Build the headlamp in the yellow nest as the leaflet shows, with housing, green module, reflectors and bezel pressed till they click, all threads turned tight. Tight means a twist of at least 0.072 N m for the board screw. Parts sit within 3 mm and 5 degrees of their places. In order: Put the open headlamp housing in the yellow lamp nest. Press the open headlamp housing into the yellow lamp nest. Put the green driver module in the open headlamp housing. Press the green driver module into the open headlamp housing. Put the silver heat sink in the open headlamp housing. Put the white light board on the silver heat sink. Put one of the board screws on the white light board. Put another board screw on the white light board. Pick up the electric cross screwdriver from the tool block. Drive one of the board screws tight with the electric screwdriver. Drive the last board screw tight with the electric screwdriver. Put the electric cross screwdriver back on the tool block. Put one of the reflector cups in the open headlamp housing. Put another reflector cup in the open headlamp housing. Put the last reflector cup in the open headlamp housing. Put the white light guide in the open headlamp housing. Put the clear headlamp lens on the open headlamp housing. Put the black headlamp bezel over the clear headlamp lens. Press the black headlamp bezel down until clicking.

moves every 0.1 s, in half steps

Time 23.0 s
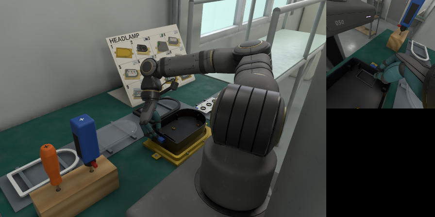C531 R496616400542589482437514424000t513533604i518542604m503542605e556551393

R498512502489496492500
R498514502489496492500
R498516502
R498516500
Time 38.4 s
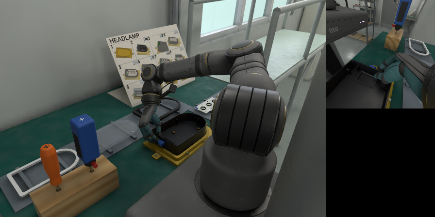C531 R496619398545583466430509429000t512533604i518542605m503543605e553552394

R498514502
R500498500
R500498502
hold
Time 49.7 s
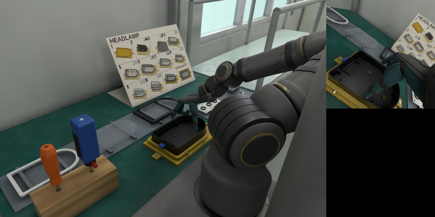C531 R517610411483597481427500568060t513490603i513588604m505537562e588527350

Re499536475
Re499540475
Re499542475
Re498542477
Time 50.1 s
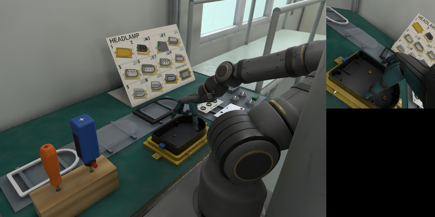C531 R517610411483597481427500568060t513490603i513588604m505537562e588533346

Re498542479
Re498542479
Re498544481
Re498544481
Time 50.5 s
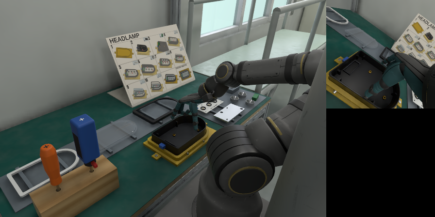C531 R517610411483597481427500568060t513490603i513588604m505537562e587539342

Re497544483
Re497544485
Re496544487
R500502502e496544487
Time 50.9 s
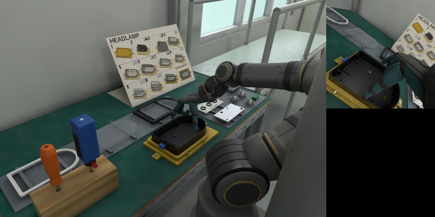C531 R517610411483597481427500568060t513490603i513588604m505537562e587546339

Re496540489
Re497532493
hold
Re498514498
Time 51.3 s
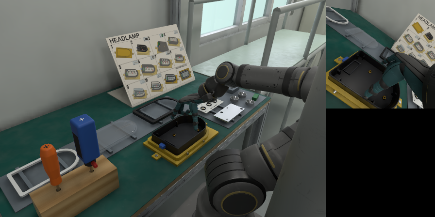C531 R517610411483597481427500568060t513490603i513588604m505537562e586552338

hold
hold
hold
hold
hold
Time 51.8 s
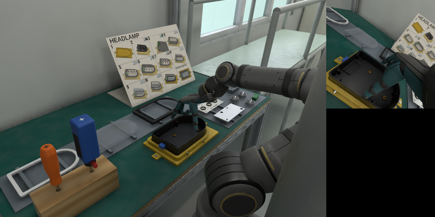C531 R517610411482597481427500568060t513490603i513588604m505537562e586553338

B498495500
B494487500
B489478499
B485469499
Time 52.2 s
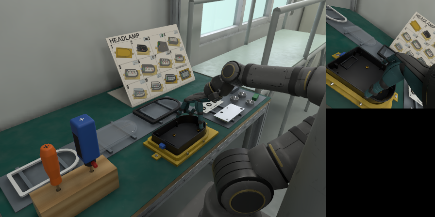C531 R524610413483597481427500568060t513490603i513588604m505537562e591553340

B481461499
B478454498
B475449498
B472444498
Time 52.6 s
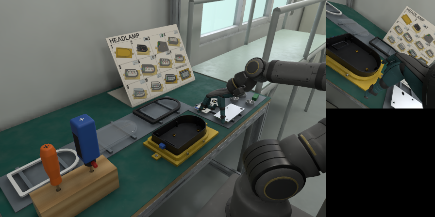C531 R544610422482597481427500569060t513490603i513588604m505537562e610553347

B470439498
B469436498
B469435498
B468435498
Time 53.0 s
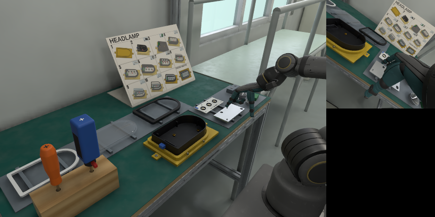C531 R569610431482597481428500569060t513490603i513588604m505537562e637553357

B469436498
B470438498
B472442498
B474447498
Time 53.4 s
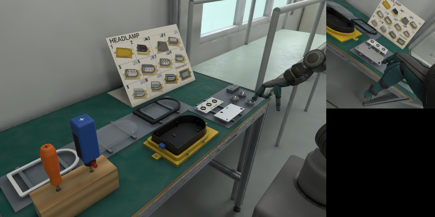C531 R599610443482597481428500570060t513490603i513588604m505537562e663553368

B477453498
B480460499
B484468499
B488476499
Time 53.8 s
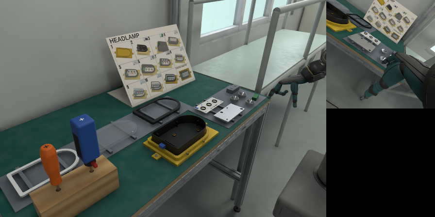C531 R616610449482597482428500570060t513490603i513588604m505537562e681553374

B493484499
hold
hold
hold
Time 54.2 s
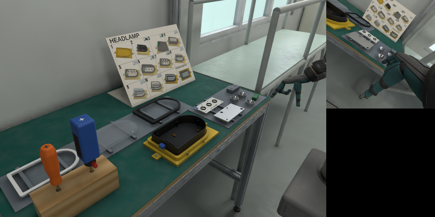C531 R618610451482597482428500570060t513490603i513588604m505537562e686553376

hold
hold
R498500502
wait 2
R497500506502492500500t500505501i500494501
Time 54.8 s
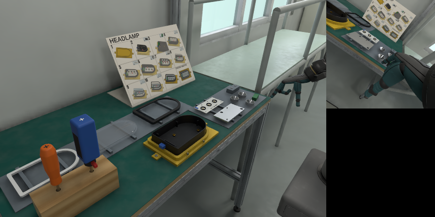C531 R618610451482597482428500570060t513490603i513588604m505537562e685553376

R496500511504484501500t500510501i500489501
R492498519508472502500t500514501i500488501
R489498524510462500500t500512500i500492499
R484500528512456500500t500505500i500499500
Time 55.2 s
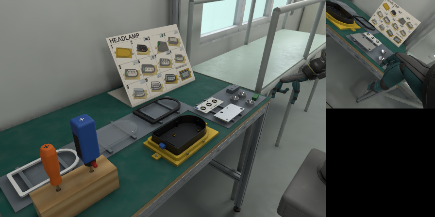C531 R617610453484597483418497558039t513504605i513574606m505537562e687556381

R484500530514454501500t501520499i501482499m500500498
R484500530514452503500t500502500i500499500m500499500
R486500530514452503500t501516498i501486498m500500499
R484500530514452503500t499493500i499507500m500500501
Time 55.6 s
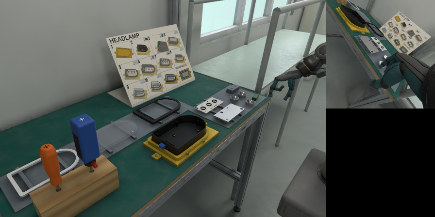C531 R615610458487598487406492534022t513516604i513564605m505537562e688563391

R484500530514452501500
R484498530514452501500
R486498530514452501500
R486498530514452501500
